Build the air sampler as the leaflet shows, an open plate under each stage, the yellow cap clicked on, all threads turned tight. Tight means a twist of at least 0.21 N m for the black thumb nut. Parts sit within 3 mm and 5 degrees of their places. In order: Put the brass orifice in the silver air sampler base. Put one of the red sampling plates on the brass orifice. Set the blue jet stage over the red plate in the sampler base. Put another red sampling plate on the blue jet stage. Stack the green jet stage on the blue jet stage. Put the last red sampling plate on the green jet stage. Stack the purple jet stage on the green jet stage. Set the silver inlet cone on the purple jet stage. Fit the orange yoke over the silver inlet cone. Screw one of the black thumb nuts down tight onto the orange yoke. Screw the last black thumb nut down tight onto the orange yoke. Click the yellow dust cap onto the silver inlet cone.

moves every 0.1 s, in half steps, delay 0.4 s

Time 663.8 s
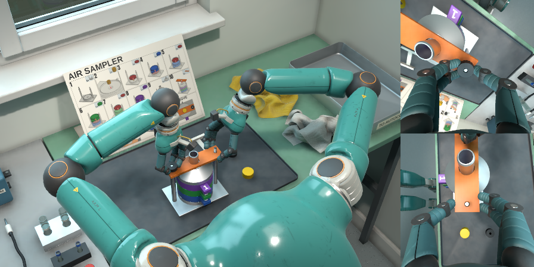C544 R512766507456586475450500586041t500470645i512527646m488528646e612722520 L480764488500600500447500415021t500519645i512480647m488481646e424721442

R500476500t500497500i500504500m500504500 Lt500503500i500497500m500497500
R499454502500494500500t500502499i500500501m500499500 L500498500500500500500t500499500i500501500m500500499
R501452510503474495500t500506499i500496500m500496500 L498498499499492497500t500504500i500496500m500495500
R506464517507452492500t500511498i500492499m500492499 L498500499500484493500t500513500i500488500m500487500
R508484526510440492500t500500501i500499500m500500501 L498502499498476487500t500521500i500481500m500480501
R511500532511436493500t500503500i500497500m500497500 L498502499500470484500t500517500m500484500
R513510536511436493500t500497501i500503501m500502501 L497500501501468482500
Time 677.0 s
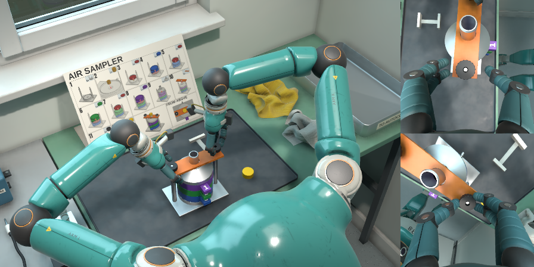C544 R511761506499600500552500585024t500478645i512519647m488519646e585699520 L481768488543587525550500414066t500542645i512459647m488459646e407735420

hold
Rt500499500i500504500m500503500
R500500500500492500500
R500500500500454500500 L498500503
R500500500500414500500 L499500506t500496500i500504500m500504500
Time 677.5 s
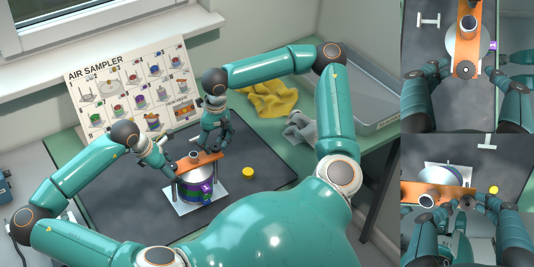C544 R511761506500600501579500561031t500474645i512522647m488523646e585697520 L481768488543587525550500414066t500542645i512459647m488459646e407735420

R500500500500390500500e503514507 Lt500495500i500505500m500505500
R500500500500382500500 L499500502t500495500m500505500
R500500500500378500500 Lt500495500i500505500m500505500
R500504500498378499500e499518506 Lt500495500i500505500m500505500
R500500500498378499500 Lt500495500i500505500m500505500
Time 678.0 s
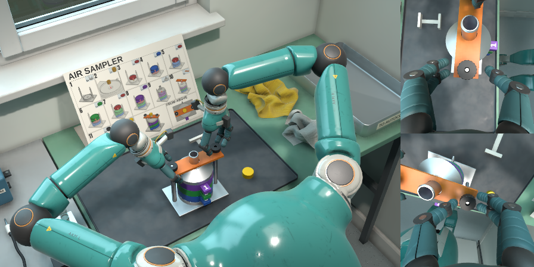C544 R511761506500600501547500588035t500474645i512525647m488525647e585700521 L481768489543587525550500414063t500541645i512460647m488460646e407735420

R500500500500378500500 Lt500495500i500505500m500505500
R500498500499378502500e500514504 Lt500495500i500505500m500505500
R500502500498378499500 Lt500495500i500505500m500505500
R500500500500378500500 Lt500500501i500505500m500505500
R497500501499378502500e498514503 Lt500499500i500501500m500501500
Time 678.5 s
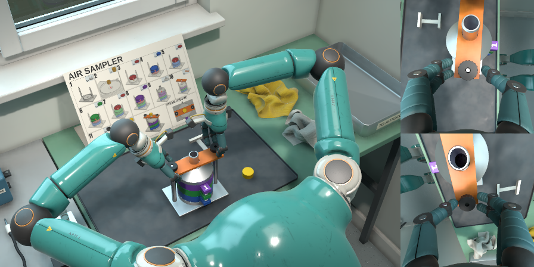C544 R511761506499600500433500574035t500474645i512525647m488525647e585705523 L480768489543587525550500414048t500533645i512468647m488468647e407735420

R500500500500378500500 Lt500495499i500503499m500503499
R500500500500378500500 Lt500491498i500505499m500505499
R500502500498378499500 Lt500488497i500507498m500508498
R500500500500378500500e495516504
R500500500500378500500 Li500508498m500509498
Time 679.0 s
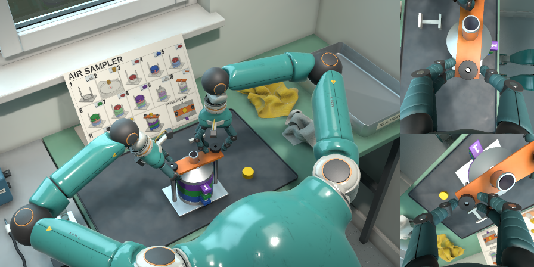C544 R511761507500600499402499482035t500474645i512525647m488525647e584708524 L480768489543587525550500414044t500532646i512471647m488470647e407735420

R500500500500378500500e496510502
R498500499500378500500
R500500500500378500500
R500502500498378499500e496512502
R500500500498378499500
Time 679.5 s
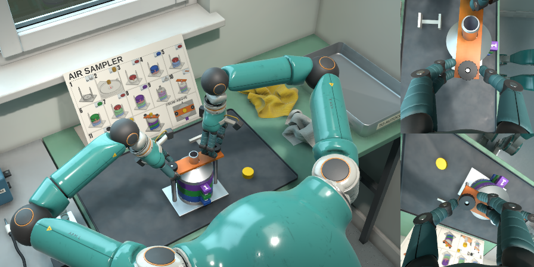C544 R511761506501600500473500404035t500474645i512525647m488525647e583713525 L481768489543587525550500414041t500529645i512472646m488471646e407735420

R500500500500378500500
R500500500499380502500t500504500i500496500m500496500
R500500500499390502500t500505500i500495500m500495500
R500500500500404500500t500505500i500495500e497508501
R498500499500442500500t500505500i500495500m500495500
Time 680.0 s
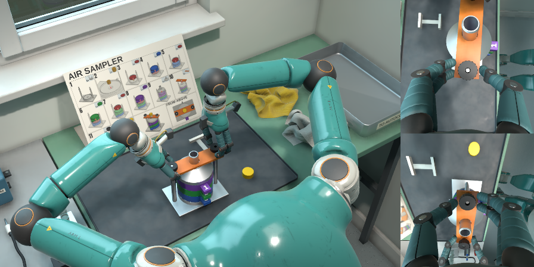C544 R511761506501600500575499434035t500474645i512525647m488525647e582717526 L481768489543587525550500414041t500530645i512472646m488471646e407735420

R498500499500478500500t500499500i500495500m500495500
Rt500502499i500498499m500499499
Rt500505498i500496498m500497498
R500500500500508500500t500510497i500494498m500495498
R500500500500546500500t500511497i500492498m500493498
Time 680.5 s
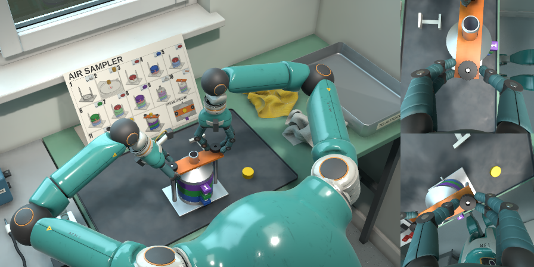C544 R511761506500600501600500506026t500478646i512521647m488521647e581719526 L481768489543587525550500414041t500530645i512472646m488471646e407735420

R500500500500586500500t500510497
R500500500500610500500e502480497
R500500500500618500500
R500500500500622500500
R501500498500622500500
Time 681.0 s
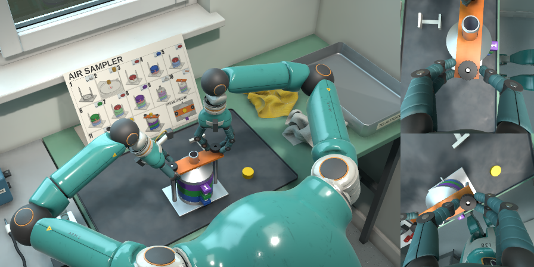C544 R511761506500600501599500484023t500479645i512520646m488520646e581719526 L481768489543587525550500414041t500530645i512472646m488471646e407735420

R501500498501622498500e502482497
R499500497501622498500
R498500499500622500500
R498500499500622500500e507484497
R499500497500622500500
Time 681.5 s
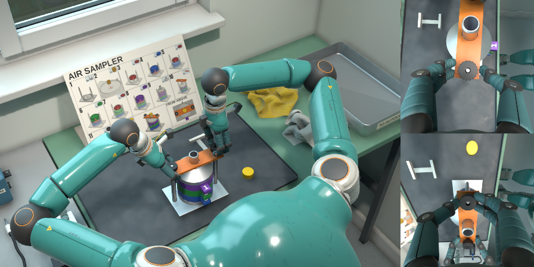C544 R511761507500600500532500405023t500479645i512519646m488519646e582714525 L481768489543587525550500414041t500530645i512472646m488471646e407735420

R498500499500622500500
R498500499500622500500e505484496
R498498499502622501500
R498498499502622501500
R498500499500622500500e502484497
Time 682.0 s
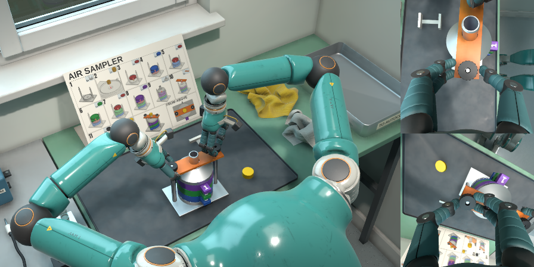C544 R512761507501600499429500430023t500479645i512519646m488519646e583711524 L481768489543587525550500414041t500530645i512472646m488471646e407735420

R498500499500622500500
R497498501500622500500e504480493
R497498501502624501500
R497498501502624501500
R497500501500622500500e500480493
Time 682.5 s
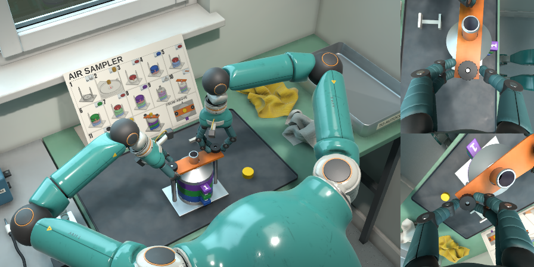C544 R512761506500600499406500533023t500479645i512519646m488519646e585706523 L481768489543587525550500414041t500530645i512472646m488471646e407735420

R497500501500622500500
R497498501501622498500
R499498502503620499500t500508497i500496498m500497499
R499498502502612501500t500503499i500498499m500499499e502480492
R499498502502596501500t500499500i500501500m500501500
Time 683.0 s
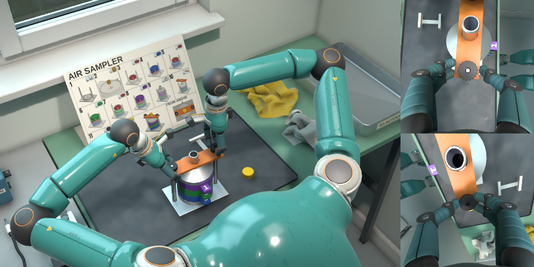C544 R511761506499600500490500599023t500479645i512519646m488519646e585701521 L481768489543587525550500414041t500530645i512472646m488471646e407735420

R499498502500558500500t500498500i500502500m500502500
Rt500496500i500503500m500503500
R500500500500504500500t500496500i500504500m500503500
hold
Ri500503500m500502500
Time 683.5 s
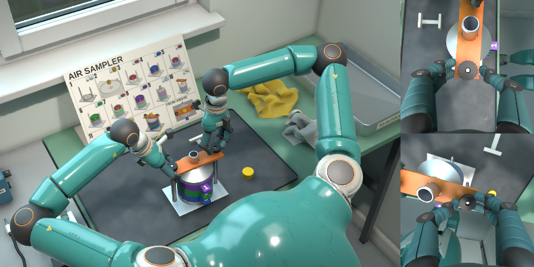C544 R511761506500600501576500565025t500478646i512520646m488520646e585698520 L481768489543587525550500414041t500530645i512472646m488471646e407735420

R500502500500492500500m500502500
R500502500500454500500
R500500500500414500500i500501500
R500500500500390500500e501514505
R500500500500382500500
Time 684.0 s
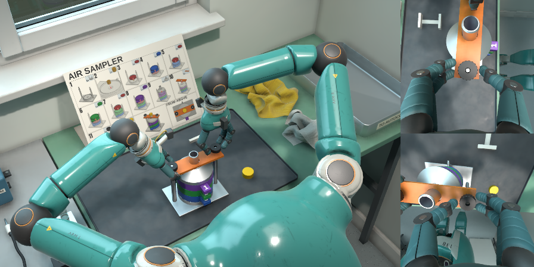C544 R511761506500600501579500562033t500473646i512524646m488524646e585698520 L481768489543587525550500414041t500530645i512472646m488471646e407735420

R500500500500378500500
R500500500498378499500e499516506
R500500500498378499500
R500500500500378500500
R500502500499378502500e500516504
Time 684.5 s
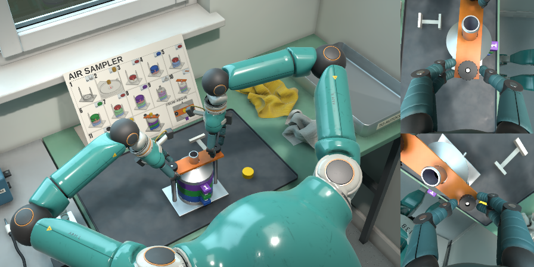C544 R511761506499600501493499600035t500473646i512525646m488525646e585702522 L481768489543587525550500414041t500530645i512472646m488471646e407735420

R500500500500378500500
R500500500500378500500
R500498500500378500500e498512503
R500500500498378499500
R498500499498378499500
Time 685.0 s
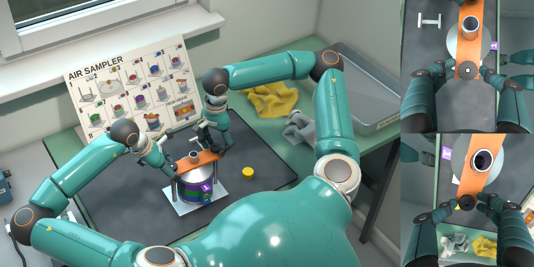C544 R511762506499600499412500548035t500473646i512525646m488525646e584707523 L481768489543587525550500414041t500530645i512472646m488471646e407735420

R498502499500378500500
R499500502499378502500e498514503
R500500500500376500500
R500502500500378500500
R500500500500378500500e496512502
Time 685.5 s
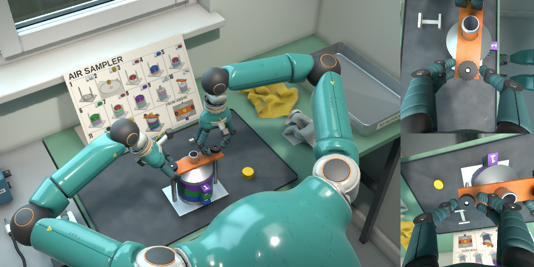C544 R511761506501600499419500442035t500473646i512525646m488525646e583711525 L481768489543587525550500414041t500530645i512472646m488471646e407735420

R500500500500378500500
R500500500500378500500
R500502500498378499500e496512502
R500500500498378499500
R500500500499380502500t500504500i500496500m500497500
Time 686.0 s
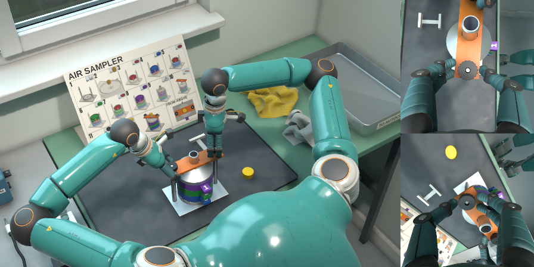C544 R511761506501600500517500402035t500473646i512525646m488525646e582715525 L481768489543587525550500414041t500530645i512472646m488471646e407735420

R500500500499388502500t500505500i500495500m500496500
R500500500500406500500t500505500
R498502499500442500500t500505500i500495500m500496500
R500500500t500501500i500495500m500496500
Rt500499500i500499500m500499500
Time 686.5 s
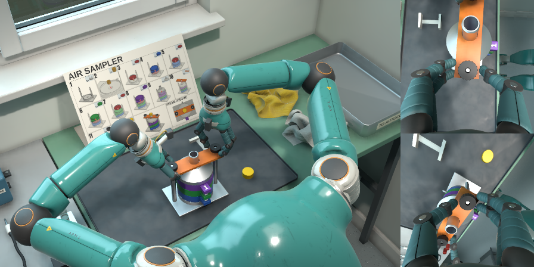C544 R511761506500600500598500481030t500476646i512523646m488523646e581719526 L481768489543587525550500414041t500530645i512472646m488471646e407735420

Rt500504499i500497499m500499500
R500500500500508500500t500509497i500496498m500497499e501490498
R500500500500544500500t500512496i500493497m500494498
R500500500500586500500 Lt500489497i500507499
R500500500501610498500i500493498m500493498
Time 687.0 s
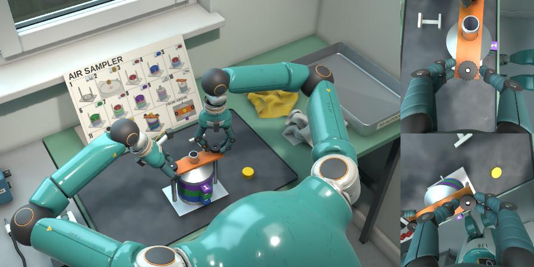C544 R511761506500600500600500506026t500477646i512520647m488520647e581720526 L481768489543587525550500414041t500530645i512472646m488471646e407735420

R500500500501618498500e504482498
R501500498500622500500
R501498498500622500500
R501498498500622500500
R499500497501622498500e502482497
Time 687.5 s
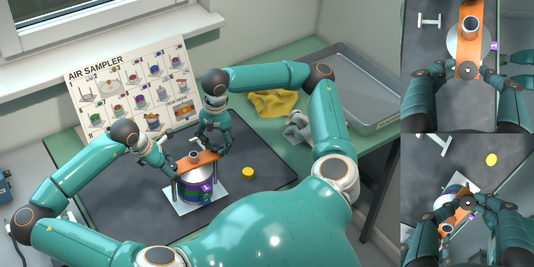C544 R511762507501600500584499446023t500479645i512520646m488520646e582717526 L481768489543587525550500414041t500529645i512472646m488471646e407735420

R499500497500622500500
R498498499500624500500
R498498499500622500500e505482496
R498498499500622500500
R498498499500622500500
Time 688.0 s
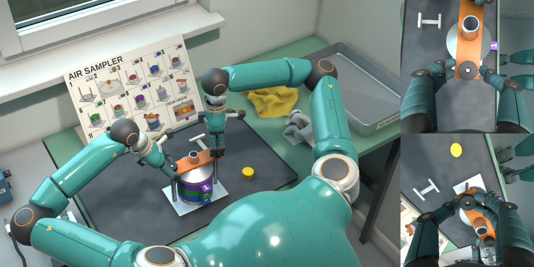C544 R511762507501600500477500403023t500479645i512519646m488519646e583713525 L481768489543587525550500414041t500530645i512472647m488471646e407735420

R497498498500622500500e505482496
R497498498502622501500
R497498498502624501500
R497498501500624500500e500482496
R497498501500622500500
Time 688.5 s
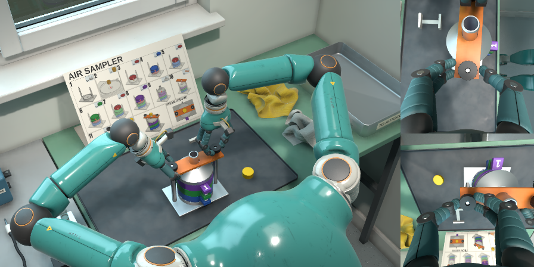C544 R512762507500600499405500468023t500479645i512519646m488519646e584709524 L481768489543587525550500414041t500529645i512472647m488471646e407735420

R497498501500622500500
R497498501502622501500e502478492
R497498501502622501500
R497498501500622500500
R499498502500622500500
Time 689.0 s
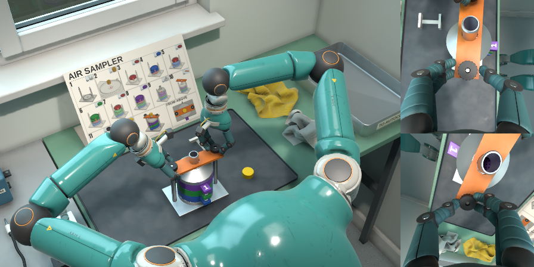C544 R512762506500600499438500579023t500479645i512519646m488519646e585705523 L481768489543587525550500414041t500529645i512472647m488471646e407735420

R499498502501620498500t500508498i500496499m500496499e498478492
R499498502501612498500t500503499i500498499m500499499
R499498502502596501500t500499500i500501500m500501500
R499498502502558501500t500498500i500502500m500502500
Rt500497500i500503500m500503500
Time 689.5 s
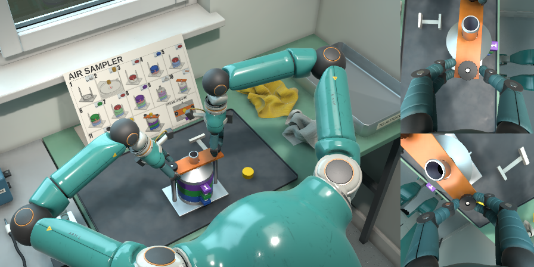C544 R511762506500600500543500590023t500479645i512519646m488519646e585700521 L481768489543587525550500414041t500529645i512472647m488471646e407735420

R500500500t500497500i500504500m500504500
hold
Ri500503500
hold
R500500500500476500500m500501500
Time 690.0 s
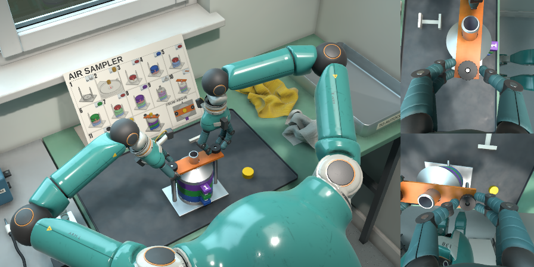C544 R511761506500600501579500562030t500475646i512522646m488522646e585698520 L481768489543587525550500414041t500529645i512472647m488471646e407735420

R500500500500434500500i500501500
R500500500498400499500e501512505
R500502500498386499500
R500502500500380500500
R500502500499378502500e501516505
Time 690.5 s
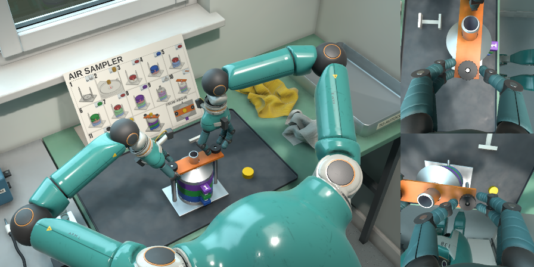C544 R511761506499600501570500572034t500474646i512525646m488525646e585699521 L481768489543587525550500414041t500529645i512472647m488471646e407735420

R500498500499378502500
R500500500500378500500
R500500500500378500500
R497500501500378500500e495514504
R499500502500378500500
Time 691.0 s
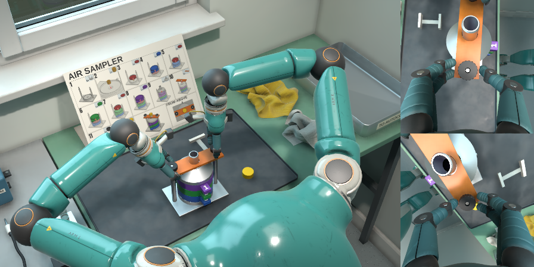C544 R511762506499600500471500596034t500474646i512525646m488525646e585703522 L481768489543587525550500414041t500529645i512472647m488471646e407735420

R500500500500378500500
R500500500498378499500e495514504
R500502500498378499500
R498500499500378500500
R500500500500378500500e495516504
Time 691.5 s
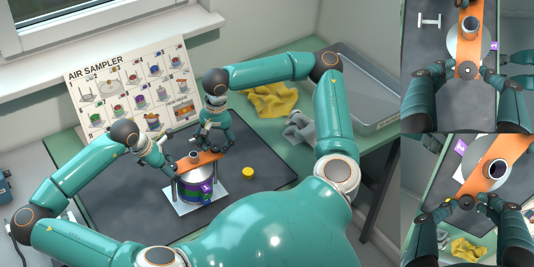C544 R511761506499600500400499505034t500474646i512525647m488525646e584708524 L481768489543587525550500414041t500529645i512472647m488471646e407735420

R500500500500378500500
R500500500500378500500e498514503
R500500500497378501500
R500500500498378499500e496510502
R500502500500378500500
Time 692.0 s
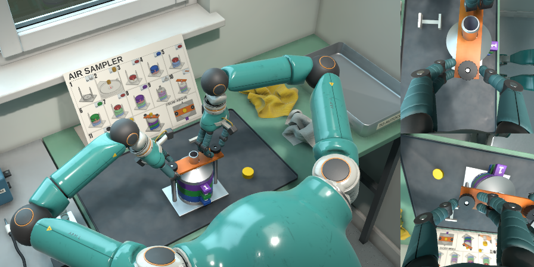C544 R511762506501600500452500412034t500474646i512525646m488525646e583712525 L481768489543587525550500414041t500529645i512472647m488471646e407735420

R498500499500378500500
R500500500500378500500
R500500500499378502500e499512502
R500502500499384502500t500506499i500495500m500496500
R500500500500394500500
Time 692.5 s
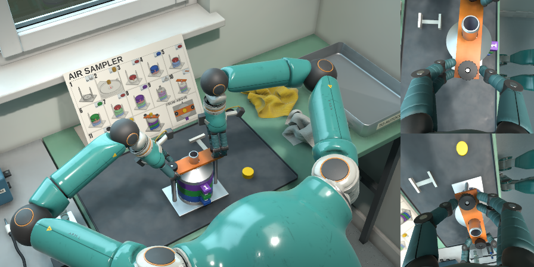C544 R511762506501600500558500419034t500474646i512525646m488525646e582716526 L481768489543587525550500414041t500529645i512472647m488471646e407735420

R500500500500422500500t500506500m500496500
R500500500500462500500t500499500i500495500m500496500
R500500500t500499500i500499500m500496500
Rt500503499i500498500m500499500
Rt500508498i500497499m500498499
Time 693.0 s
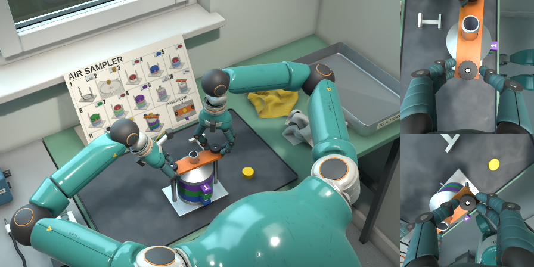C544 R511762506500600501600500502027t500478645i512522647m488522646e581720526 L481768489543587525550500414041t500529645i512472647m488471646e407735420

R500500500500524500500t500511497i500493498m500494498e501490498
R500500500500566500500m500493498
R500500500500600500500t500510497i500492497m500492498
R500500500500616500500
R500500500500620500500e502482497
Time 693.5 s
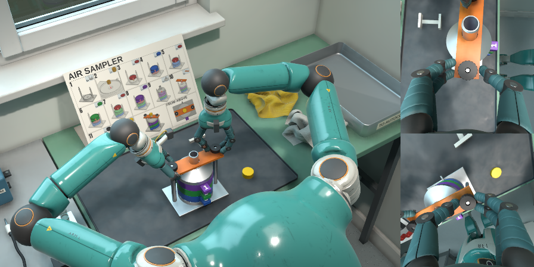C544 R511762506500600501600500505025t500479645i512521647m488521646e581720526 L481768489543587525550500414041t500529645i512472647m488471646e407735420

R500500500500622500500m500494498
R501500498500622500500
R501500498500624500500e505482496
R499500497500622500500
R498500499500622500500
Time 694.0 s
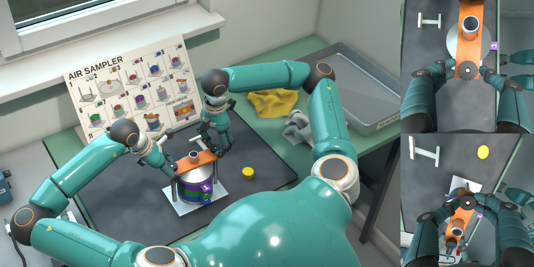C544 R511762507500600500562500421023t500479645i512520646m488519646e582716526 L481768489543587525550500414041t500529645i512472647m488471646e407735420

R498500499500622500500e502484497
R498500499500622500500
R498498499500622500500
R498498499500624500500e503480495
R497500498500622500500
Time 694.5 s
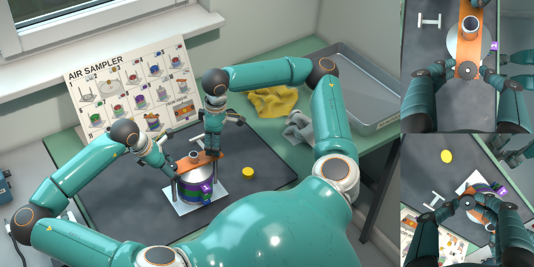C544 R511762507500600500456500410023t500479646i512519646m488519646e583712525 L481768489543587525550500414041t500529645i512472647m488471646e407735420

R497500498500622500500
R498498499500622500500
R497498501502622501500e505478491
R497498501502622501500
R497498501502622501500
